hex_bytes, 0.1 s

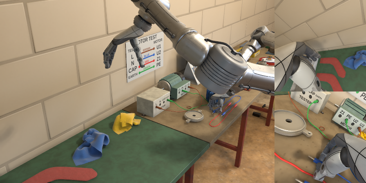R 463 831 1519, -7 99 -10, -78 0 62, 0, tips 18 42 121, 19 62 122, 7 47 72, -11 44 64. L -50 321 965, 0 100 0, 100 0 -7, 104, tips 9 10 133, 25 -112 135, 6 -113 135, -11 -113 131. Camera 833, -1 41 91, 100 2 0

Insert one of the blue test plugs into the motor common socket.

8048027D3800800800FFF8008008008008008008008077F3800800800800800800800800800000800800800800800800800800800800800800
